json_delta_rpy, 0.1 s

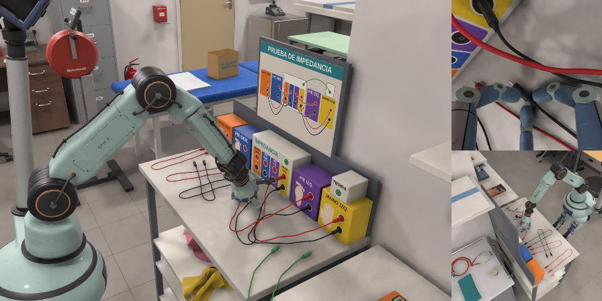R 598 -3 867, 48 23 -85, -77 -36 -53, 19, tips 0 -18 133, 15 9 133, -15 8 133. Camera -59 -963 1677, 44 77 -47, 87 -49 1

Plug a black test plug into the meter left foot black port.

{}
